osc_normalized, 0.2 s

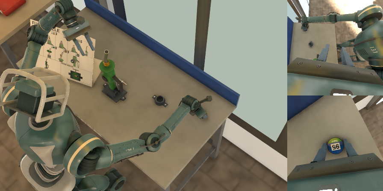R 687 -347 19, 39 -12 -91, -29 -96 0, 53. L 373 66 547, -18 -65 -74, -97 25 2, 38. Base. Camera -149 -858 1826, 34 39 -86, 66 -74 -8

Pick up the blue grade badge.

[0.000, 0.000, 0.000, 0.000, 0.000, 0.000, 0.23, 0.000, 0.000, 0.000, 0.000, 0.000, 0.000, 0.31, 0.000, 0.000, 0.000]
